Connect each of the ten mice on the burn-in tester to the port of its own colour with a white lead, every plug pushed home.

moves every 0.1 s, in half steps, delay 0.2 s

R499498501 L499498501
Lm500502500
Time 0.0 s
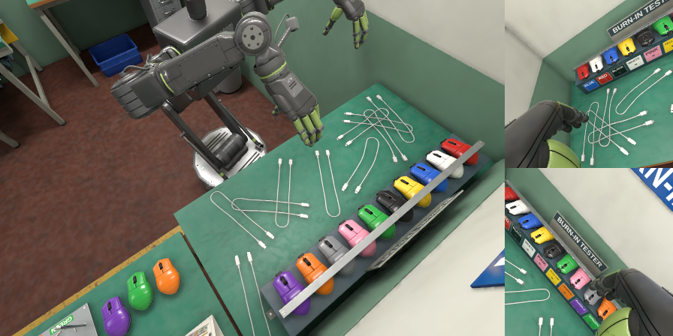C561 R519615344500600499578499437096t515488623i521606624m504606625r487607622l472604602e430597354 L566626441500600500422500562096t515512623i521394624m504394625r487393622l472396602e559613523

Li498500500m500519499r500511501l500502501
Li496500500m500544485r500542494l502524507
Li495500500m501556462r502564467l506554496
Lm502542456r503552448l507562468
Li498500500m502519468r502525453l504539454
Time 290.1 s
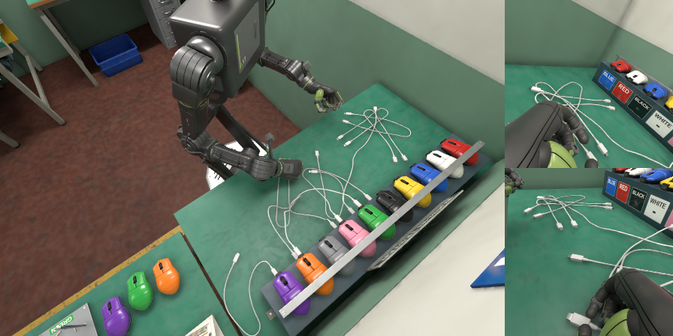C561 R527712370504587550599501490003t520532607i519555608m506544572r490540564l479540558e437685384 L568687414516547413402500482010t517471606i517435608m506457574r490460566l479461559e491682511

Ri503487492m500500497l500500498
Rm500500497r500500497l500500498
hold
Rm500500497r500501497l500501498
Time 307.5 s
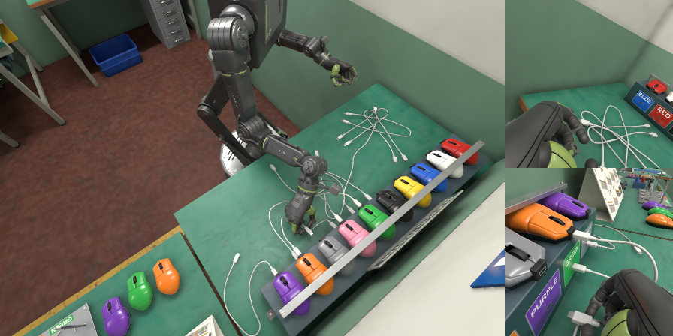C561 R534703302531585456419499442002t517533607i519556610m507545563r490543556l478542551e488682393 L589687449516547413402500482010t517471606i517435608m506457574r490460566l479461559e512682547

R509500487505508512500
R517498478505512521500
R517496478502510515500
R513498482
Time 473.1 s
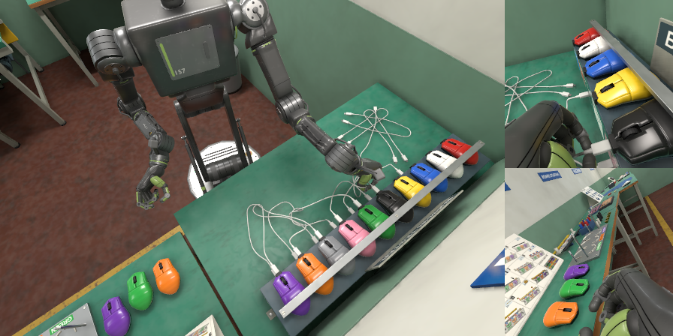C561 R413685319548534419414500449010t517529607i518565608m506543574r490540566l478539559e366681429 L587687333526589462424495436000t517464606i519446608m507455563r490457556l478458551e524665402

hold
L507496490499502499500
L501496496499506499500e508504509
hold
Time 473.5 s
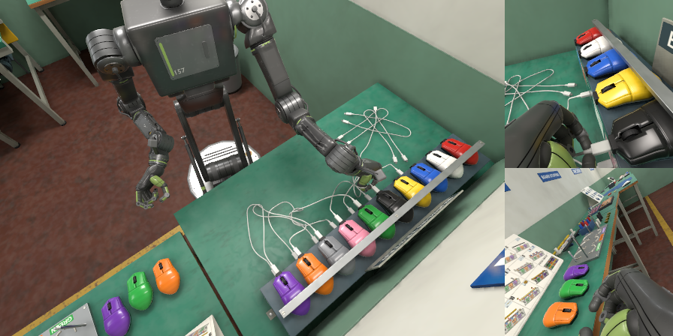C561 R413685319548534419414500449010t517529607i518565608m506543574r490540566l478539559e366681429 L588686333527589463425495434000t516464606i519446608m507455563r490457556l478458551e524664401

L501496496
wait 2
L500496497
L499498501
Lt503486492i503512491m500500502r500501502l500501501
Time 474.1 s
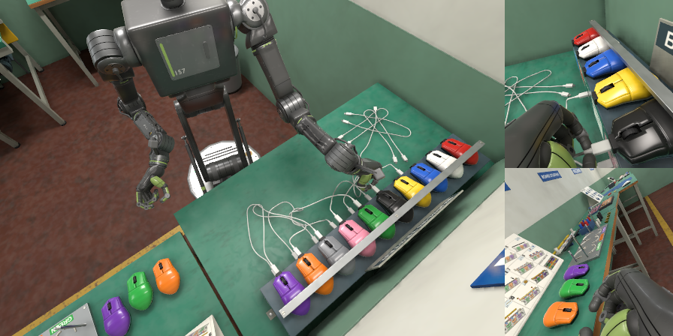C561 R413685319548534419414500449010t517529607i518565608m506543574r490540566l478539559e366681429 L587687333526589462423495436000t517464606i519446608m507455563r490457556l478458551e525666402

Lt501497498i500499497m500501507r500502506l501502505
Lt501505500i499490500r500502509l501503506
Lt500507501i498489500m500501509l501502506
Lt500509501i498489500l500501504
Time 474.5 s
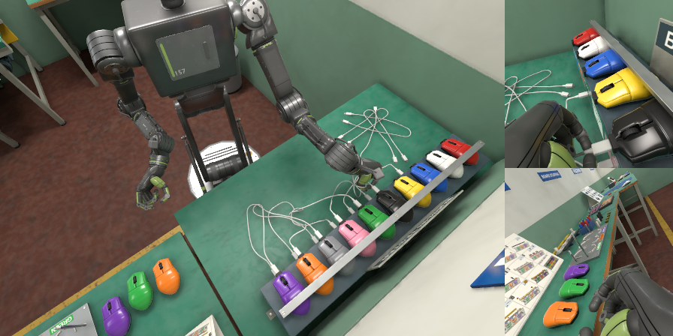C561 R413685318548534419414500449010t517529607i518565608m506543574r490540566l478539559e366681429 L587687333526589461423495436000t517464607i519447608m507456564r490458557l478458551e525666403

Lt500504500i500496500m500501503r500500502l500500502
Lm500499501l500500502
L497496503501500499500
L496488504503500497500t500499500i500501500r500500501
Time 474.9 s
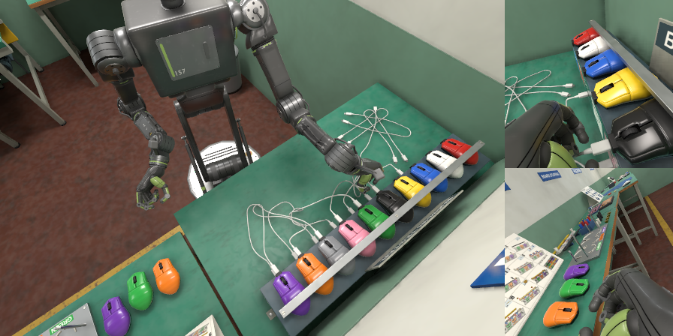C561 R413685318548534419414500449010t517529607i518565608m506543574r490540566l478539559e366681429 L587687333526589462423495436011t517471607i517435607m507457573r490459565l479461558e525666403

L493478507503500497500t499505500i499495500
L486472512504502496500i499495500
L478470518505504497500t499506500i499495500
L473472521507506501500t498512502i498489502
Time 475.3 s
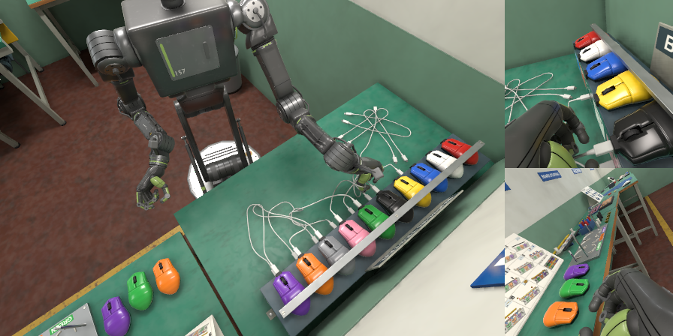C561 R413685318548534419414500449010t517529607i518565608m506543574r490540566l478539559e366681429 L587684333527589463423497436012t517472606i518434608m507456574r490459566l478461560e525666403

L470478521507508504500t499505500i499494500
L476484518504506504500t499510507i499487510
L481488515503504503500t499508509i499491509
L489492509
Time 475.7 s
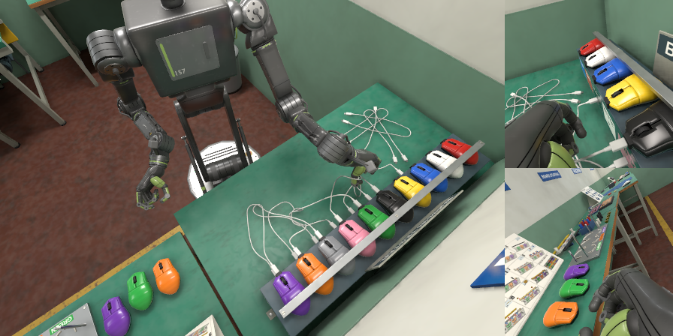C561 R413685319548534419414500449010t517529607i518565608m506543574r490540566l478539559e366681430 L582680337526590466421500439026t516481608i516425609m507456574r490459566l478461560e524668405

L495496503501502501500t499504504
Lt500502502
hold
Lt500502503i500498503
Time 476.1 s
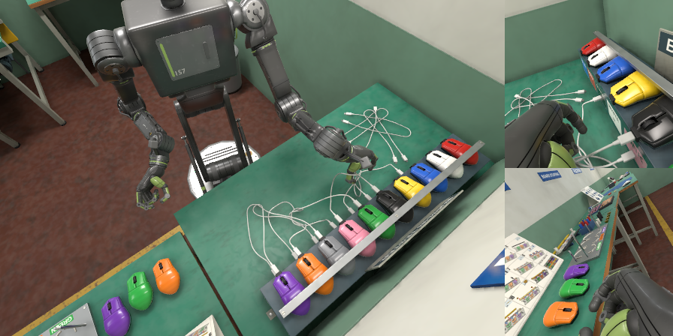C561 R413685318548534419414500449010t517529607i518565608m506543574r490540566l478539559e366681429 L579678339524591467419500442040t515491616i515415618m507456574r490459566l478461560e524669406

L492496509506500503500t500502502
L484494515512500508500t500503503i500497504
L481494515515498511500t500502503i500499503
L482494517515498511500t500502503i500498504
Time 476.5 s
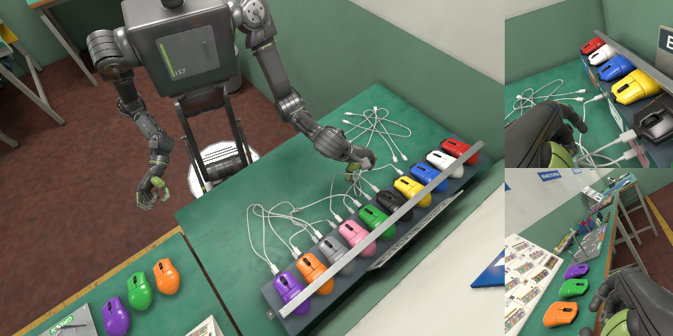C561 R413685318548534419414500449010t517529607i518565608m506543574r490540566l478539559e366681429 L578678341522593470419500442044t515493619i515412621m507456574r490459566l478461560e524669406

L482494517515500511500t502502503e482496481
L482494517515500511500t503503502i500498502e457498470
L482494517515500511500t503503502e449496467
L482496517516500509500t500503501i501497500e451494467
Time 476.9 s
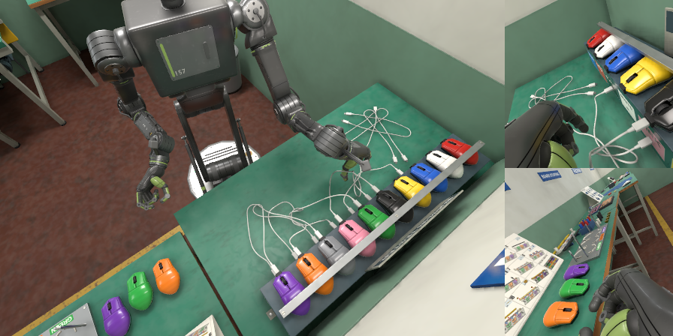C561 R413685318548534419414500449010t517529607i518565608m506543574r490540566l478539559e366681429 L574677344515597479419500442048t515495623i515410625m507456574r490459566l478461560e522668403

L482496517516500509500t498502500i500498500e457492470
L481496515515500511500e463490475
L488496511e478492486
L496498504504500501500e491498495
